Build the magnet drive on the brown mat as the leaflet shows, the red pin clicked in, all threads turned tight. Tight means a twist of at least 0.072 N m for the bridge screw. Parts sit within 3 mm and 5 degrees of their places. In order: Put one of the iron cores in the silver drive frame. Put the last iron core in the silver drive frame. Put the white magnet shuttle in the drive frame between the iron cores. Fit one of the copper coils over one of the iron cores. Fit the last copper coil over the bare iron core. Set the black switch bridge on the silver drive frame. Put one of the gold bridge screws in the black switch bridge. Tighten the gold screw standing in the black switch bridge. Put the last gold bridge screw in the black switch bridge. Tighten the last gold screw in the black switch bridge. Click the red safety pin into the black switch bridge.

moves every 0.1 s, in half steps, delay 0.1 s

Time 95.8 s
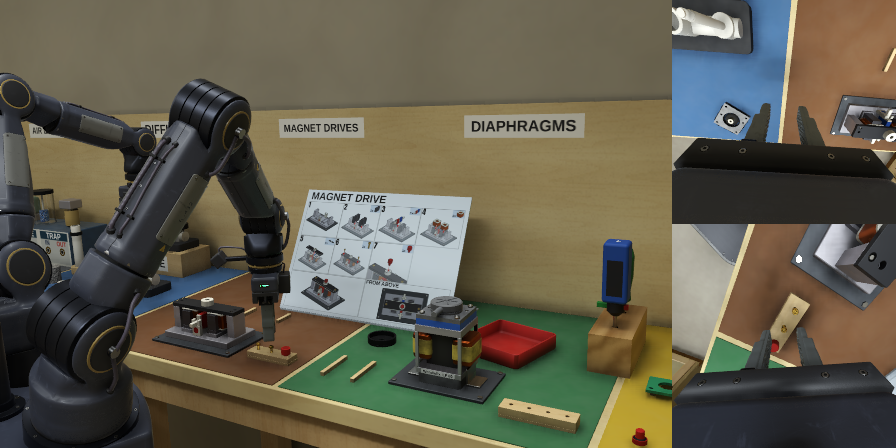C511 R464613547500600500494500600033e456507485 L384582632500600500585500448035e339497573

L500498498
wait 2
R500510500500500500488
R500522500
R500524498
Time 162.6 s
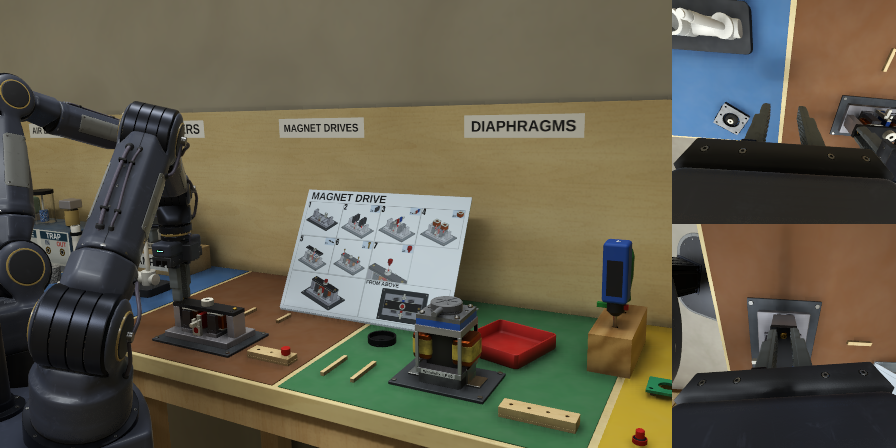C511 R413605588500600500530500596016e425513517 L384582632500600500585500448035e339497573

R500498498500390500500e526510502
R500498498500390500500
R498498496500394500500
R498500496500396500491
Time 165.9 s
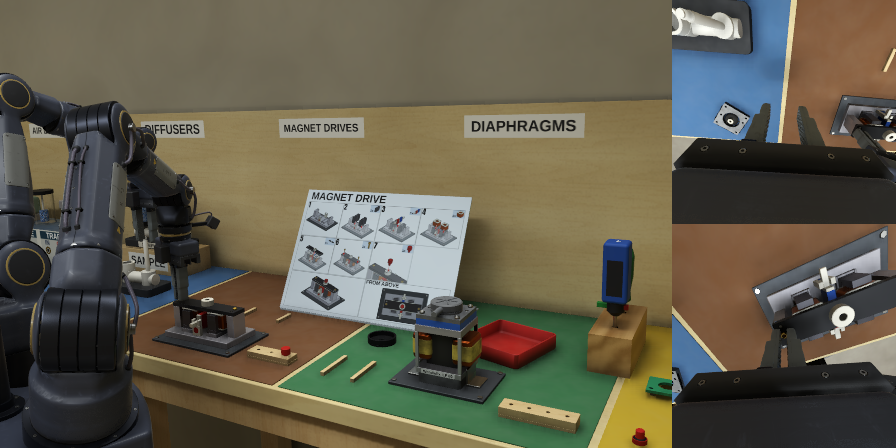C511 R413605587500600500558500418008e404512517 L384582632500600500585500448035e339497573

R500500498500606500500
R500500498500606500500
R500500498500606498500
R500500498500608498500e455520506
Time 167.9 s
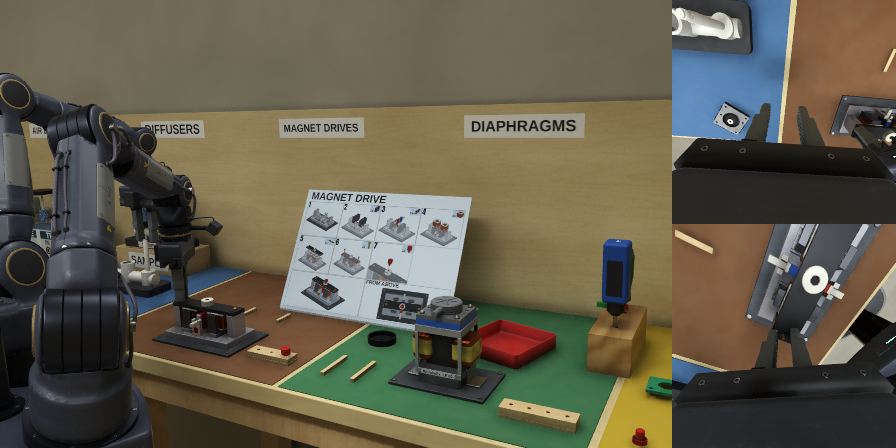C511 R413605588500600500507500400016e399513518 L384582632500600500585500448035e339497573

R500498496500392502500
R500498498500392502500
R500498498500392500500
R498498498502394500500
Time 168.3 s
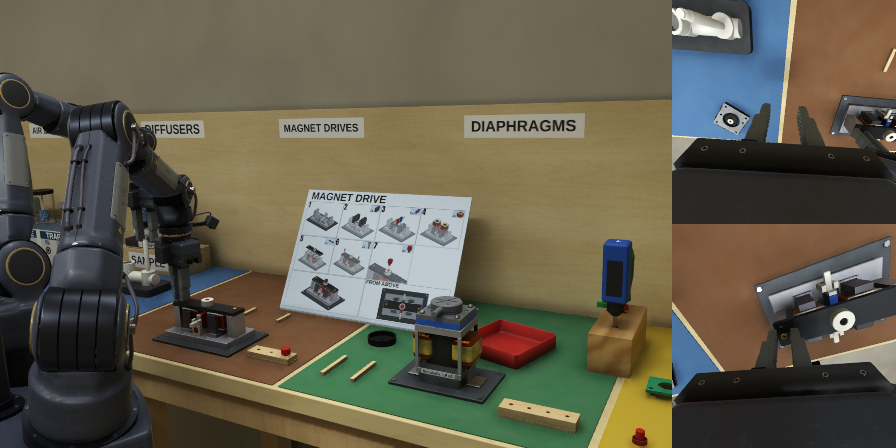C511 R413605587500600500578500438016e407512517 L384582632500600500585500448035e339497573

R500498496502390500500
R500500496500392500500e530504501
R500500498500392500500
R500498498500394500500
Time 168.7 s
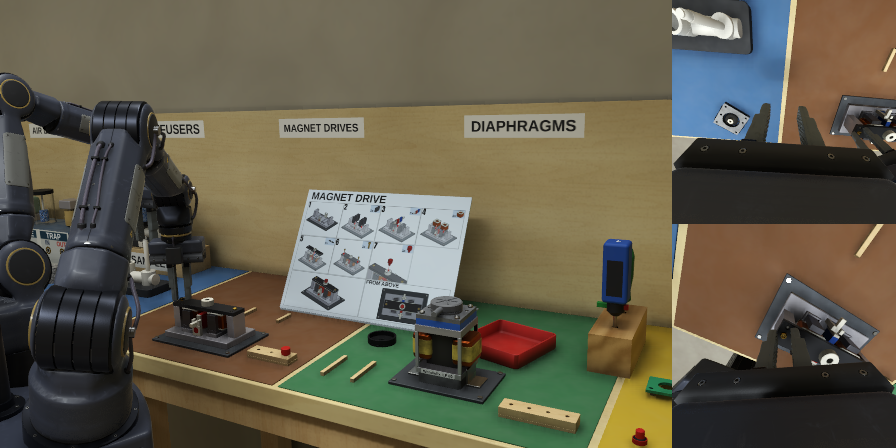C511 R413605587500600500599500515016e415511517 L384582632500600500585500448035e339497573

R500496498500392500500
R498498498500394500500
R498500496500394500500
R500500496500392500500
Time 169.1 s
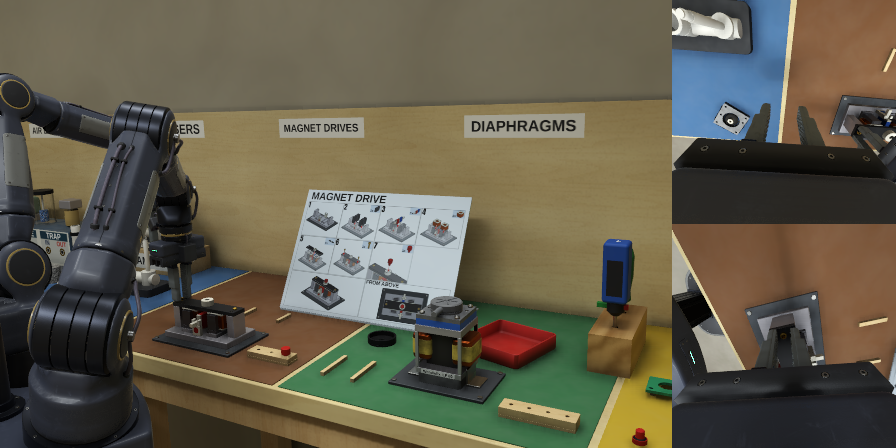C511 R413605588500600500564500576016e423513517 L384582632500600500585500448035e339497573

R500498496500392500500
R500498498502394500500
R500500498502394500500
R500500496500392500500
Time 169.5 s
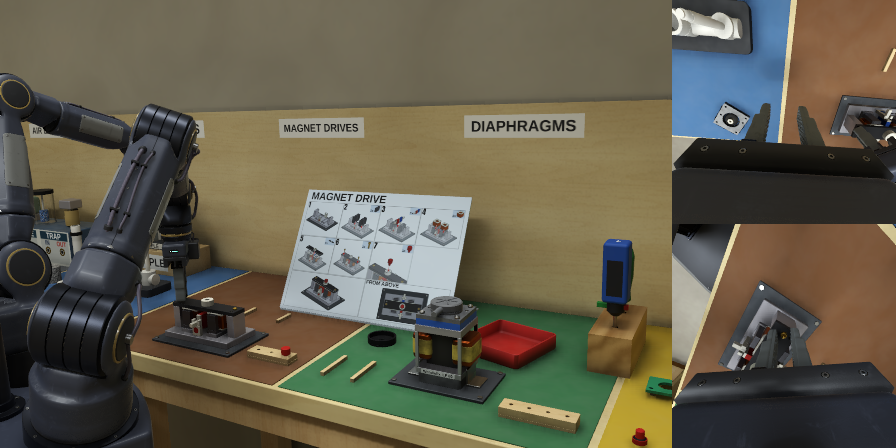C511 R413605588500600500479500598016e431515518 L384582632500600500585500448035e339497573

R498498496500398500491e522512504
R498498498500414500500
R500500498500438500500
R500500498500468500500
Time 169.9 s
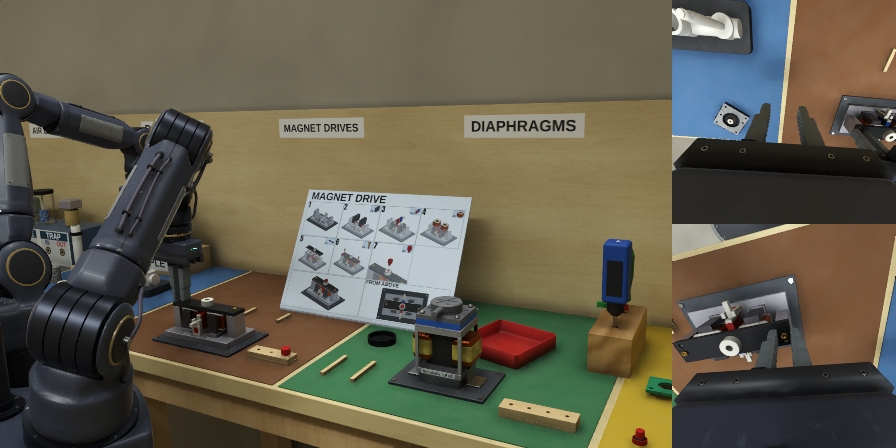C511 R413605587500600500417500556016e436518518 L384582632500600500585500448035e339497573

hold
hold
hold
R500498496502500500497
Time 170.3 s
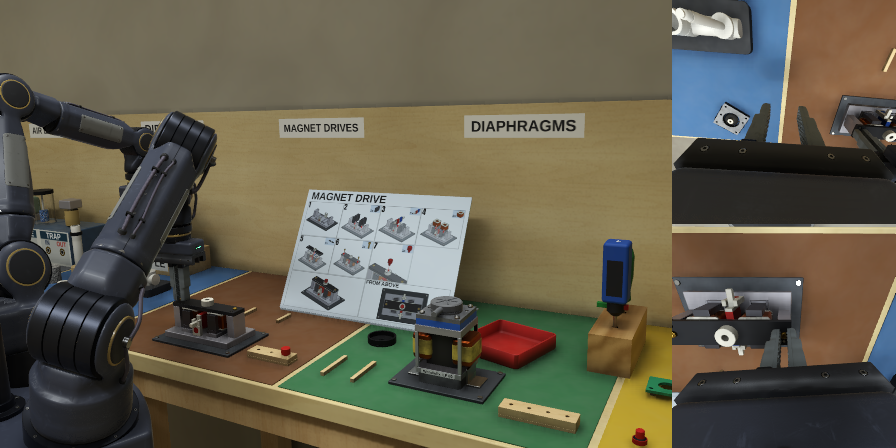C511 R413605587500600499410500544008e437518518 L384582632500600500585500448035e339497573

hold
R500498496500500500500
hold
R500498496500504500500
R500498498500524500500
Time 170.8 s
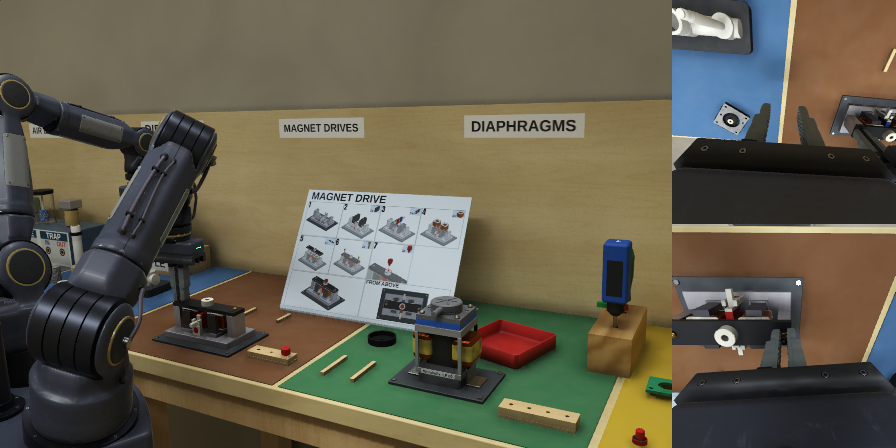C511 R413605587500600500410500544008e437518518 L384582632500600500585500448035e339497573

R500498498500548500500
R500498496500574500500
R500498496500596500500
R500498496500606500500
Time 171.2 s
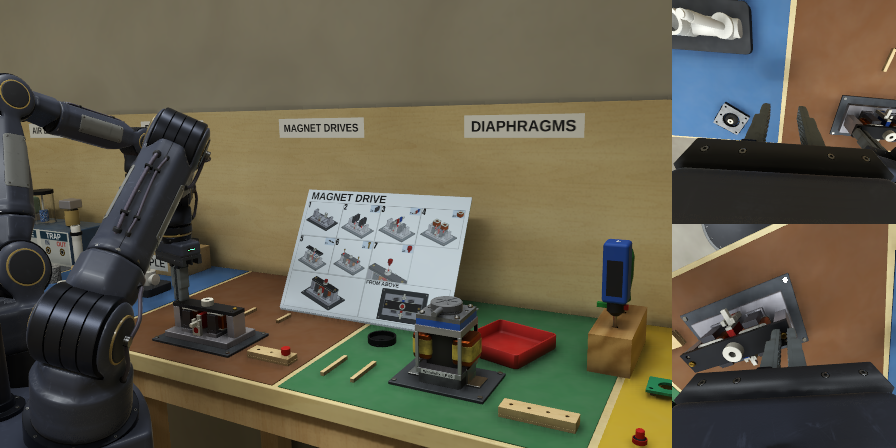C511 R413605587500600500437500578008e435517518 L384582632500600500585500448035e339497573

R500498498500610500500
R500498498500606500500
R500498498500608500500
R500498498500608500500
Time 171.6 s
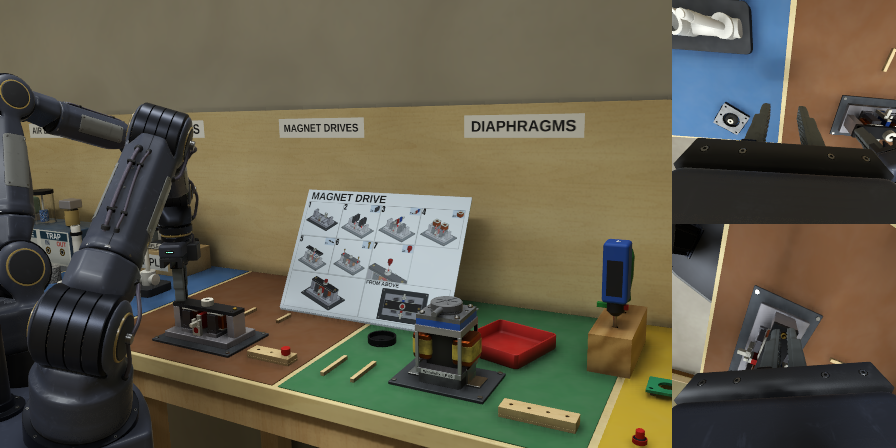C511 R413605587499600500515500599008e429514517 L384582632500600500585500448035e339497573

R500498498500608500500e458492500
R500498498500610500500
R500498498500608498500
R500498498500606500500
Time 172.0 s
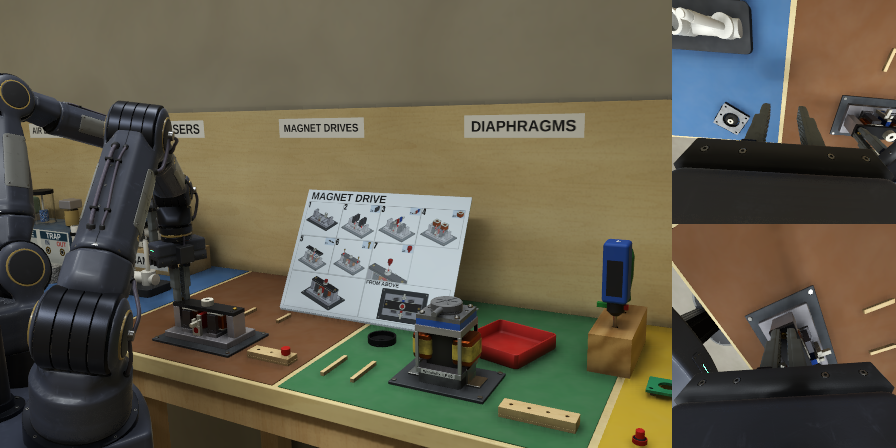C511 R413605587500600500583500556008e420512517 L384582632500600500585500448035e339498573

R500498498500606500500
R500498498500606500500
R500498498500608500500
R500498498500608500500
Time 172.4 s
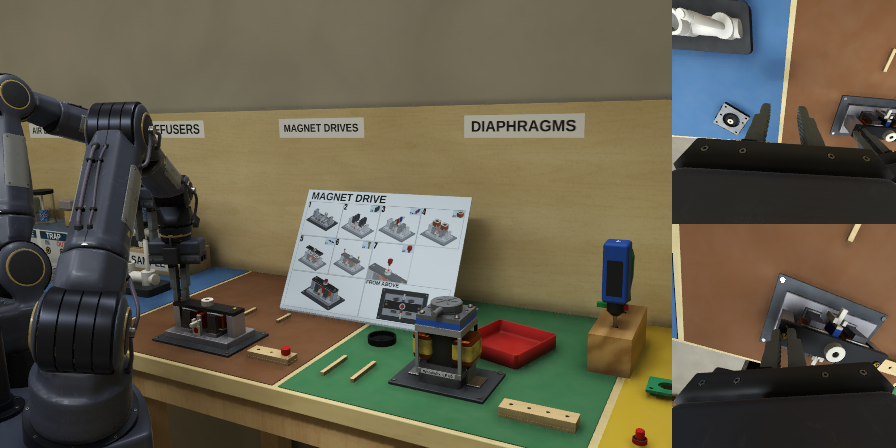C511 R413605587500600500597500478008e413511517 L384582632500600500585500448035e339498573

R500498498500608498500
R500498498500606498500
R500498498500608500500e455508504
R500498498500610500500
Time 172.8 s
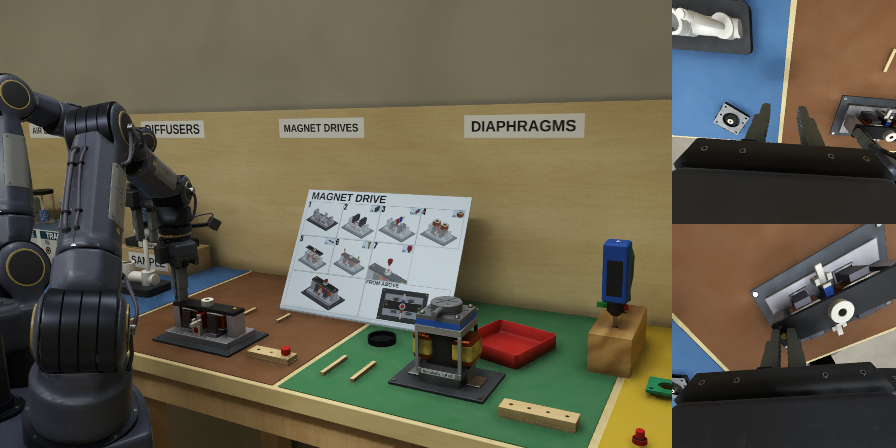C511 R413605587500600500559500419008e405512517 L384582632500600500585500448035e339498573

R500498498500610500500
R500498498500608498500
R500498498500610498500
R500498498500608500500
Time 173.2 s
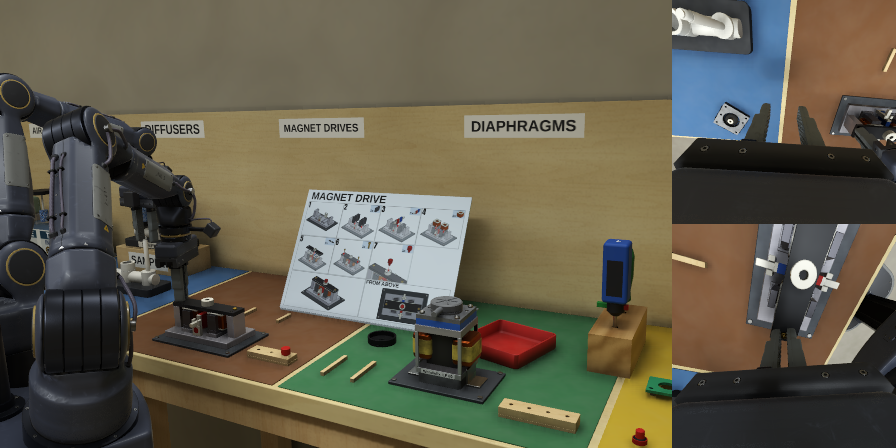C511 R413605587500600499470500405008e396514518 L384582632500600500585500448035e339497573

R500498498502606500500
R500498498500606498500
R500498496500604498508e461522507
R500498496500586500500
